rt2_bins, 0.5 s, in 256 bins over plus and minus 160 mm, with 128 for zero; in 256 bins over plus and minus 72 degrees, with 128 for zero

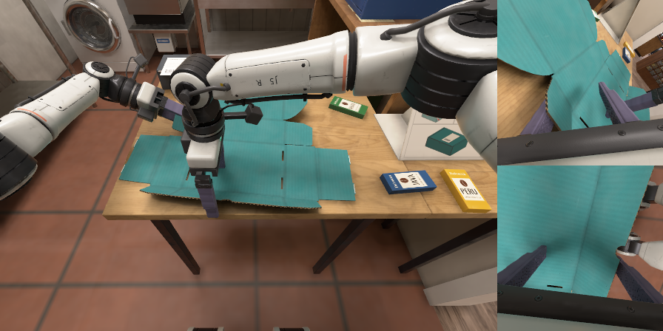R 431 74 23, -4 0 -100, -100 3 4, 127. L 614 123 46, -3 -86 -51, -56 -41 72, 71. Base. Head 0 52. Camera 145 0 462, 62 0 -78, 0 -100 0

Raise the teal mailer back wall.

0 128 128 128 128 128 128 2 119 133 129 129 102 110 171 128 128 128 128 128
